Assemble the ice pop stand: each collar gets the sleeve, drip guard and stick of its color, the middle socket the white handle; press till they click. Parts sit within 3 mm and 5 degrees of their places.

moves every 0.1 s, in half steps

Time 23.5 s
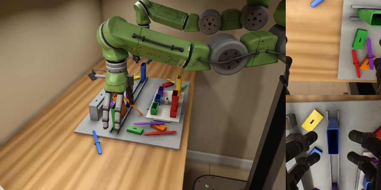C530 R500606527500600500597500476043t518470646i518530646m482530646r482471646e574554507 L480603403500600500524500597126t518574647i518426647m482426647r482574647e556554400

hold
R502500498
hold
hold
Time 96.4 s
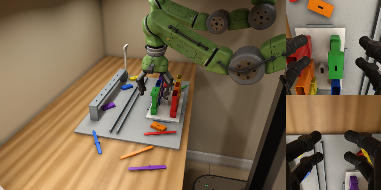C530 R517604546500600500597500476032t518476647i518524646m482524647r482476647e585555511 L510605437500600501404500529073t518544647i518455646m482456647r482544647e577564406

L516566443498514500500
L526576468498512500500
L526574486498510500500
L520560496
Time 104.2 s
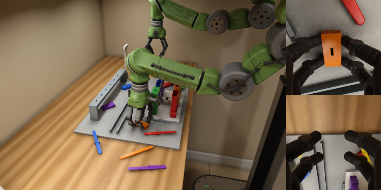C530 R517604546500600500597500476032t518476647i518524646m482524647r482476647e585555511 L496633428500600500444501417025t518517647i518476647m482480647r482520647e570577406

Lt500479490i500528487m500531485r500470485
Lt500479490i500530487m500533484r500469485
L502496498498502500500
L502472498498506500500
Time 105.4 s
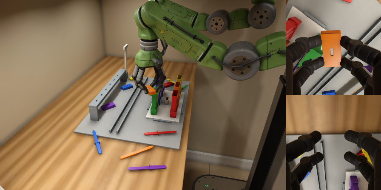C530 R517604546500600500597500476032t518476647i518524646m482524647r482476647e585555511 L506597437500600500405500468022t519515646i518477646m482480646r482518646e572561407

L584492576500556500500
L586498578500554500500
L586500576500552498500
L579500571502546498500
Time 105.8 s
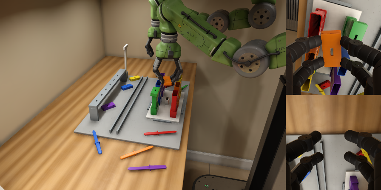C530 R517604546500600500597500476032t518476647i518524646m482524647r482476647e585555511 L524597454499600499400499508022t519515646i518477646m482480646r482518646e580560408

L571502564502538498500
L558504551502524498500
L542506536502514498500
L523504520
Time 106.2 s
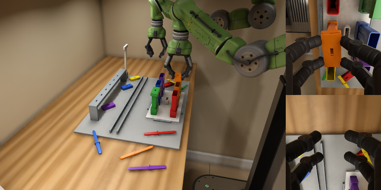C530 R517604546500600500597500476032t518476647i518524646m482524647r482476647e585555511 L535598464500600499403500524022t519515646i518477646m482480646r482518646e583561409

hold
hold
L502498498
L502502498500502500500
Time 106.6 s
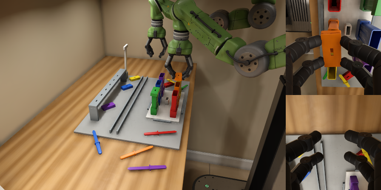C530 R517604546500600500597500476032t518476647i518524646m482524647r482476647e585555511 L535598464500600500403500524022t519515646i518477646m482480646r482518646e583561409

L502520500502510502500
L501538504504516501500
L500536502
L502522498502504502500
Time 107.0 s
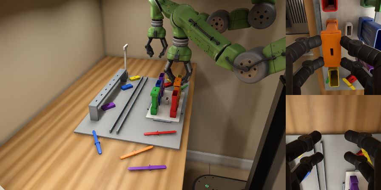C530 R517604546500600500597500476032t518476647i518524646m482524647r482476647e585555511 L535605465500600501405500532022t519515646i518477646m482480646r482518646e583565409

L502516498
L502518498
L502520498m500533483
L502520498
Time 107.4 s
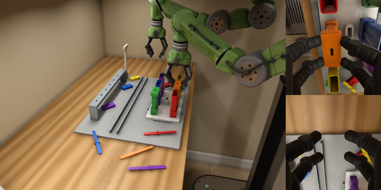C530 R517604546500600500597500476032t518476647i518524646m482524647r482476647e585555511 L535608465499600502405499532022t519515646i518478646m482480646r482518646e584568408

L502522498
L503526497
L503526497i500529487m500531485
L503522495
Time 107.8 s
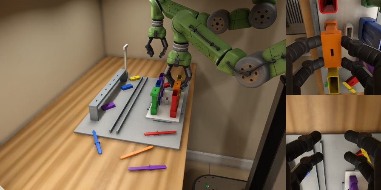C530 R518604546500600500597500476032t518476647i518524646m482524647r482476647e584555511 L535609465499600503405498532022t519516646i518478645m482481645r482518646e584569408

L503512495
L503502497
L503502497
L503502497
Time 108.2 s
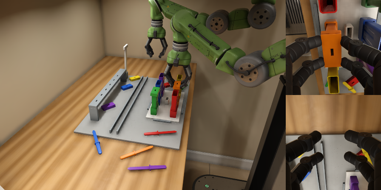C530 R517604546500600500597500476032t518476647i518524646m482524647r482476647e584555511 L535608465499600502405499532022t519516646i518478645m482481645r482518646e584568408

hold
hold
L502498498
hold
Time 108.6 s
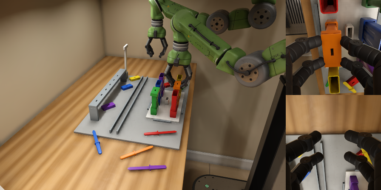C530 R517604546500600500597500476032t518476647i518524646m482524647r482476647e585555511 L535608465499600502405499532022t519516646i518478645m482481645r482518646e584568408

hold
L502500500
Lt500482492i500525490m500527488r500474488
L503500497t500492497i500511497m500512496r500488496
L503502497t500501500i500500501m500500501r500500501
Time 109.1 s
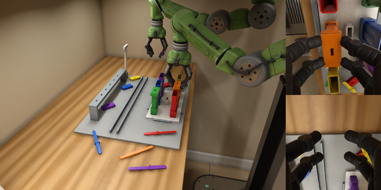C530 R517604546500600500597500476032t518476647i518524646m482524647r482476647e585555511 L535608465499600502405499532022t519516646i518477645m482480646r482519646e584568408

L502502498t500501500i500499500m500499500r500501500
Lt500502500i500499500m500499500r500501500
Li500498499m500499499r500502499
Lt500505500i500496500m500496500r500504500
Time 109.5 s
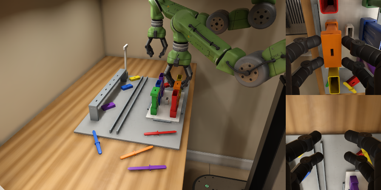C530 R517604546500600500597500476032t518476647i518524646m482524647r482476647e585555511 L535608465500600502405499532028t519519646i518475645m482478646r482521646e584568408

Lt500510500i500492500m500492500r500508500
Li500493501
Li500497501m500497500
L502498498i500501500
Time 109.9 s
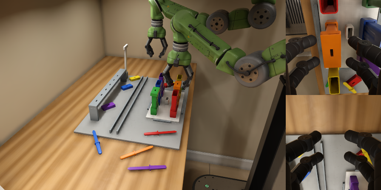C530 R517604546500600500597500476032t518476647i518524646m482524647r482476647e585555511 L535609465500600502405499532044t519528646i518468646m482471646r482529646e584568408

L493480497i500503500
L479458498
L448458497500498500500
L415472496498496500500
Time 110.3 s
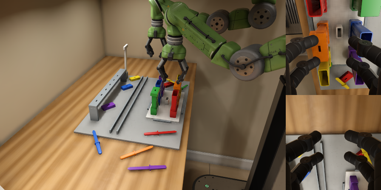C530 R517604546500600500597500476032t518476647i518524646m482524647r482476647e585555511 L527602465500600502405499531041t519528646i518471646m482472646r482529646e580564411

Re498502500 L397488496e437470538
L391496497500498500500
L391500497500496500500
L392500494
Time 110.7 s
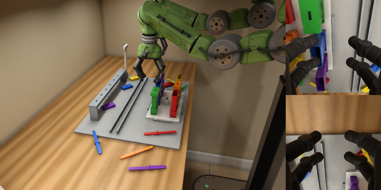C530 R517604546500600500597500476032t518476647i518524646m482524647r482476647e585555511 L503601464501600501404501529041t519528646i518471646m482472646r482529646e565559419

L392500494500496502500
L392500494
L392500494499496504500
L393500496499496504500
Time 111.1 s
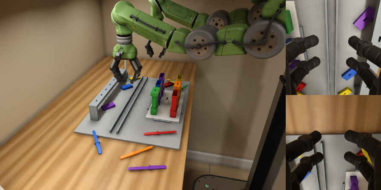C530 R517604546500600500597500476032t518476647i518524646m482524647r482476647e585555511 L479602463501600499404501526041t519528646i518471646m482472646r482529646e547553425

L399500497500496502500
L407502495
L425504496501498504500
L446506497
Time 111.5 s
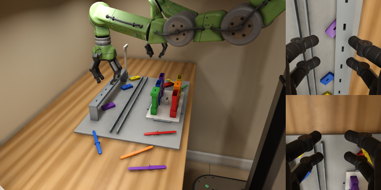C530 R517604546500600500597500476032t518476647i518524646m482524647r482476647e585555511 L460603463501600499403501525041t519528646i518471646m482472646r482529646e531543429

L471506498
hold
hold
hold
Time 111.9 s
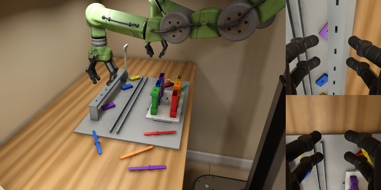C530 R517604546500600500597500476032t518476647i518524646m482524647r482476647e585555511 L458603463500600500403500525041t519528646i518471646m482472646r482529646e528541430

hold
R502506498e496506501 L502508500e496510501
R502522498e496520501 L502522498e496524501
R502534498e496532501 L503532497e496532501
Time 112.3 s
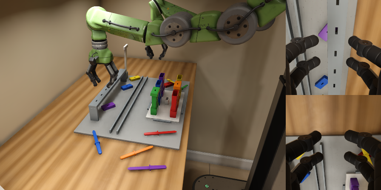C530 R517608546500600500597500476032t518476647i518524646m482524647r482476647e585557511 L458607463500600500403500525041t519528646i518471646m482472646r482529646e528544430

R502534498e496534501 L502532498e496532501
R502524500e496528501 L502524500e496526501
hold
L503498497
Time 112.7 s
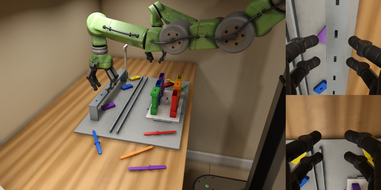C530 R517612546500600500597500476032t518476647i518524646m482524647r482476647e585563511 L458611463500600500403500525041t519528646i518471646m482472646r482529646e528549430

R503498497
hold
hold
L502496498t500505500i500495500m500495500r500505500
L502492500t500511500i500490500m500489500r500510500
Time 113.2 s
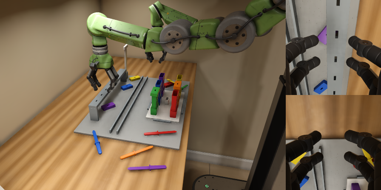C530 R517612546500600500597500476032t518476647i518524646m482524647r482476647e585563511 L458611463500600500403500525043t519529646i518470646m482471646r482530646e528549430

Lt500515500i500485500m500484500r500515500
Lt500517500i500482500m500482500r500518500
Lt500518500i500481500m500481500r500519500
Lr500513500
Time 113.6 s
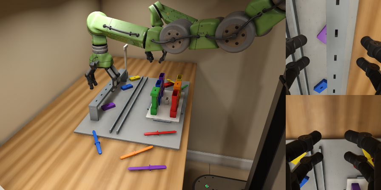C530 R517612546500600500597500476032t518476647i518524646m482524647r482476647e585563511 L458610463500600500403500525082t519549646i518451647m482452646r482549647e528549430

hold
hold
L503498495
hold
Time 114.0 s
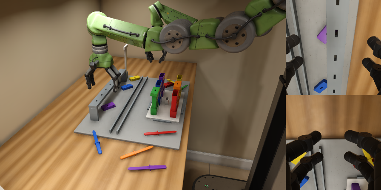C530 R517612546500600500597500476032t518476647i518524646m482524647r482476647e585563511 L458610463500600500403500525096t519556646i518444646m482444646r482555647e528549430

hold
hold
L502512498
L502528498
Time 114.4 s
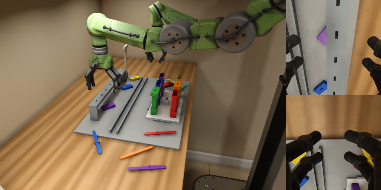C530 R517612546500600500597500476032t518476647i518524646m482524647r482476647e585563511 L458612463500600499403500525096t519556646i518444646m482444646r482555647e528549430

L503542497
L503550497
L503554497
L503552497
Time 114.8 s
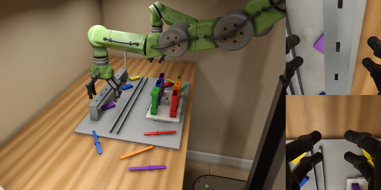C530 R517612546500600500597500476032t518476647i518524646m482524647r482476647e585563511 L458623463500600499403500525096t519556646i518444646m482444646r482555647e528552430

L504548499
L502540500502500500500
L502528498
L503516497
